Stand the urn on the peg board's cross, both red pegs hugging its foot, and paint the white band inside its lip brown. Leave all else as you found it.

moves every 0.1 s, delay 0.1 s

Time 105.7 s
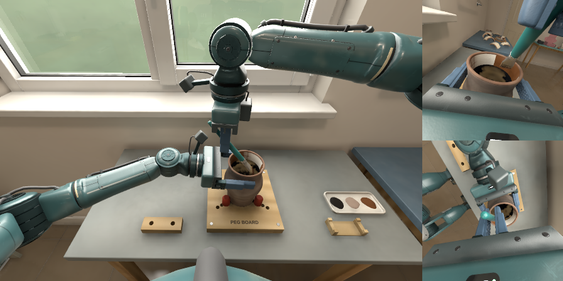C540 R509571327500600500515500599011e581521306 L527594331599513501501501400093e410583289 E500540

R497500510500525500500
R498501514499531500500
R500501517499535500500e494495500
R503500519499538501500
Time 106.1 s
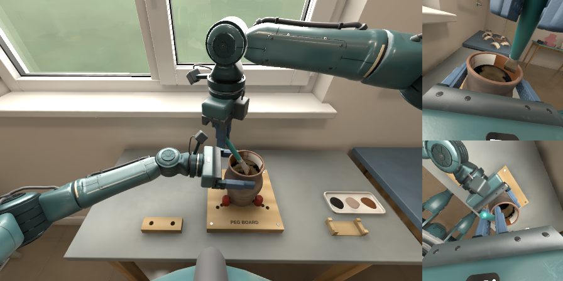C540 R508570331500600501551499586011e579521306 L527594331599513501500501400093e410583289 E500540

R506500518500538501500
R509500517500538501500
R510500516499538501500
R511500514499535501500e504497498
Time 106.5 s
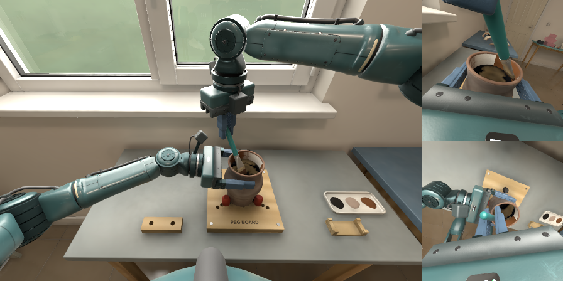C540 R511570339501600501588499548011e578519306 L527594331599513501501501400093e410583289 E500540

R512500513500533501500e505496497
R514500512500532501500e507498497
R517500511500533501500e510498496
R525500509500540501500
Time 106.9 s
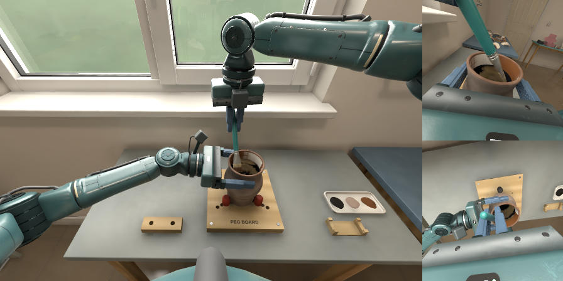C540 R517570345501600500600499502011e579518305 L527594331599513501501501400093e410583289 E500540

R532500505500547501500
R534500498500551500500
R533499492500552500500e527493485
R529500486500552500500e527491483
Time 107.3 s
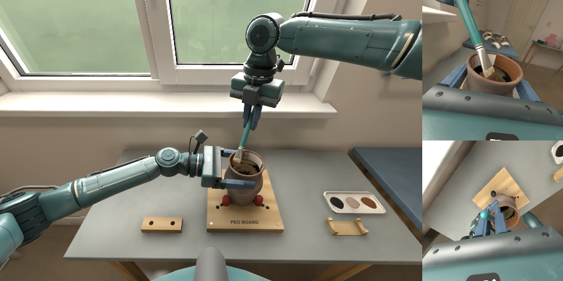C540 R529570347500600500581500441011e588517302 L527594331599513501501500400093e410583289 E500540

R526499482500550500500e526492482
R520500480500546500500e522493483
R515500480499541499500
R510500484499530499500
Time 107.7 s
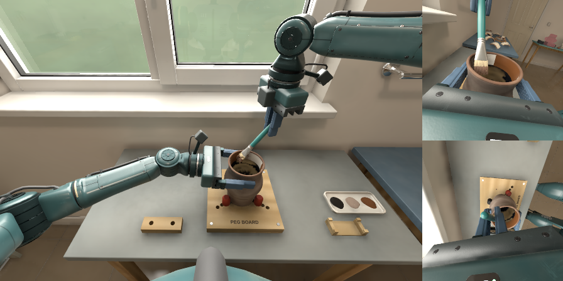C540 R539570341500600501530501404011e599514294 L527594331599513501501501400093e410583289 E500540

R506500490500519500500
R503500495500509500500
hold
hold
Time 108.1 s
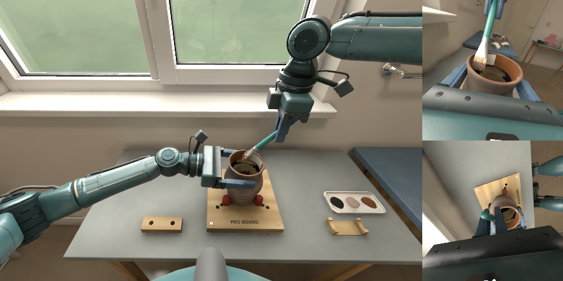C540 R543570335500600500491500400011e603513291 L527594331599513501501501400093e410583289 E500540

hold
R507489492500500502500 L500498500
R515479484500500504500 L501497499
R523473476501500507500
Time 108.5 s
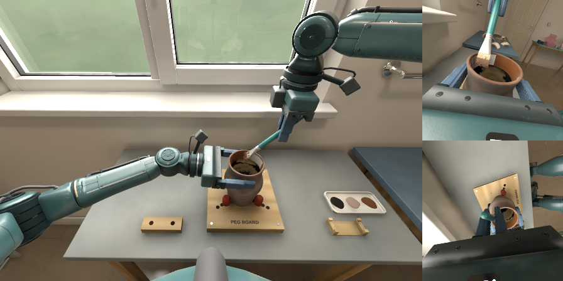C540 R545567333498600500490500400011e605512289 L527594331599513501501500400093e410583289 E500540

R528475473500499509500 L502497498
R535489475500498512500 L501499499
R540505479500498515500e542528453 L501501499500500500517
R543515481501498517500
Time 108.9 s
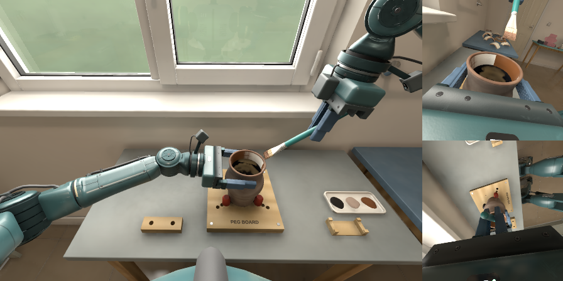C540 R558560323484599501492500400011e620516275 L528593331599513501501500400093e410582289 E500540

R542518482501498517500 L498502499
R540523484500499517500 L486500499
R537527486500499516500 L472497500
R533533486501499516500 L460495501
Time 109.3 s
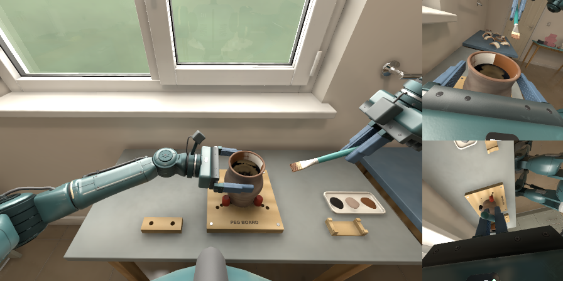C540 R575569316459591502494499400011e633532254 L524594330599513501501500400110e409583288 E500540

R528537488501498515500 L454494500
R523542491501498514500 L451492501
R519545493501499513500 L454490501
R517546493501499512500 L464490501
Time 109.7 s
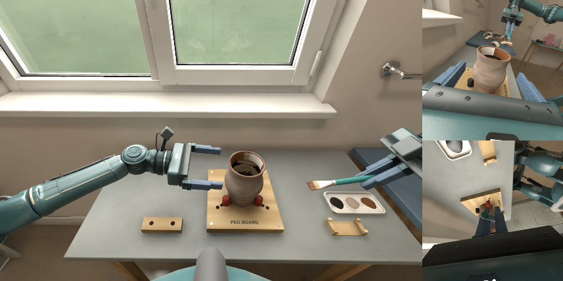C540 R585583312442582501497499400010e636541239 L507591330599513501501501400110e396580280 E500540

R517547493501499512500 L474491501
R517547493501499512500 L486495501
R516547494501499511500
R512542495501499508500
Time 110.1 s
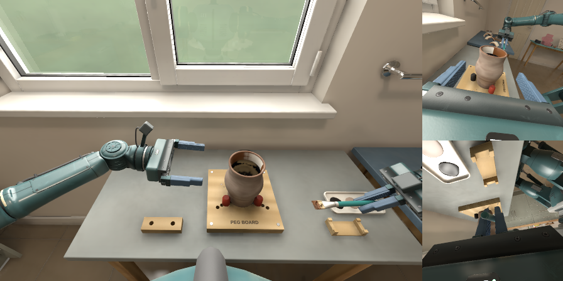C540 R594605309426568501499500400010e636543237 L495588331599513501501500400110e390577275 E500540

R508537496501499505500
R504532498
R501529500500500501500
R500523500
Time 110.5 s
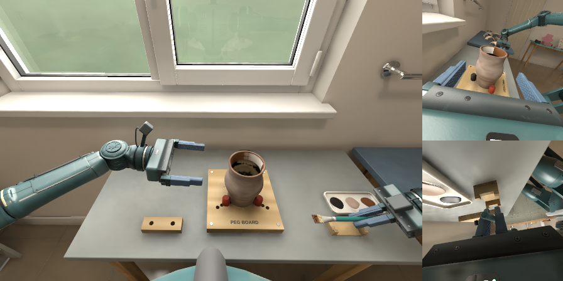C540 R596621307422563501500501400010e636544244 L495588331599513501501500400110e390577275 E500540

R500517500
R500509500
R500503500
hold
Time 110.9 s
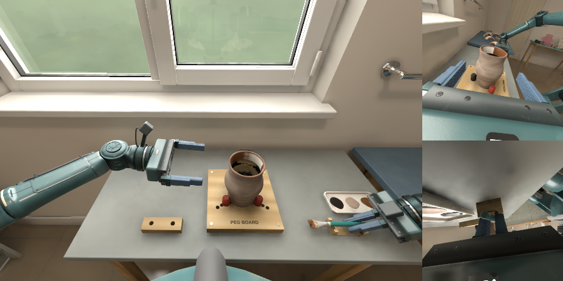C540 R596627307422562501499501400010e635546249 L495588331599513501501500400110e390577275 E500540

hold
R500500500500500500521
hold
hold
hold
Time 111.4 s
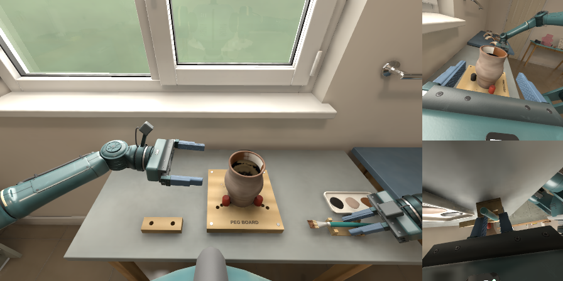C540 R596627307422562501499501400028e635546249 L495588331599513501501500400110e390577275 E500540

hold
hold
R500493500500500500505
R500481500
R502469500500500500511
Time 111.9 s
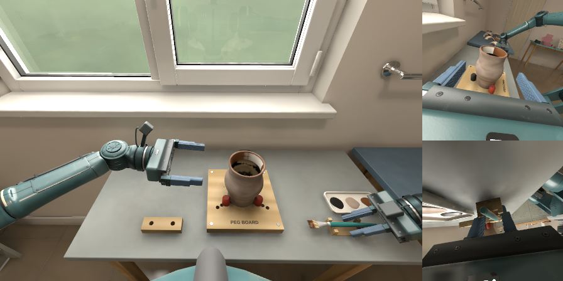C540 R596626307422562501499500400035e635545248 L495588331599513501501500400110e390577275 E500540

R505461500
R509460500500500500511
R512462500
R512469500500500501506
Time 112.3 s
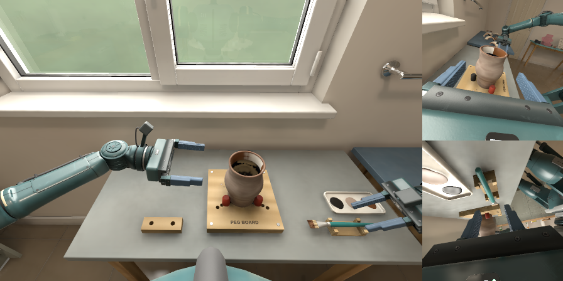C540 R599611307422563501499501400054e636544240 L495588331599513501501500400110e390577275 E500540

R509477500
R505486501
R502494500
hold
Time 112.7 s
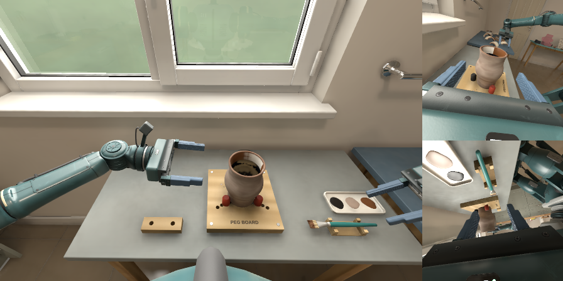C540 R602601307422562501499501400060e636543236 L495588331599513501501500400110e390577275 E500540

hold
hold
hold
hold
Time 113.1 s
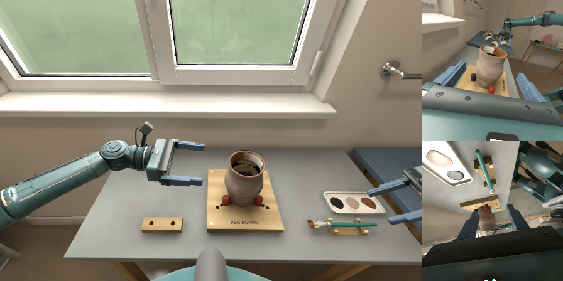C540 R603601307422562501499501400060e636543236 L495588331599513501501500400110e390577275 E500540

hold
hold
hold
hold
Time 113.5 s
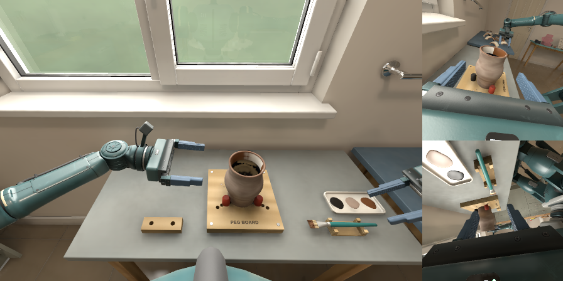C540 R603601307422562501499501400060e636543236 L495588331599513501501500400110e390577275 E500540

done
